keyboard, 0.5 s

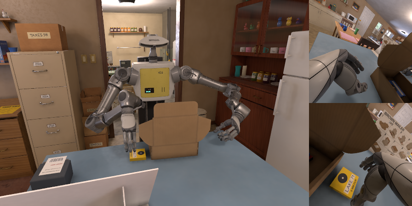R -119 466 794, 0 100 0, 13 0 -99, 95, tips 10 -4 134, 25 106 135, 6 107 135, -11 107 131. L 337 459 872, -90 43 -12, -13 0 99, 35, tips 14 -25 134, 25 -77 135, 6 -76 135, -11 -77 131. Base. Camera 542, -1 31 95, 100 2 0

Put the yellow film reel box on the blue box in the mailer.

R> d25 f54 w1 x1 L> x1
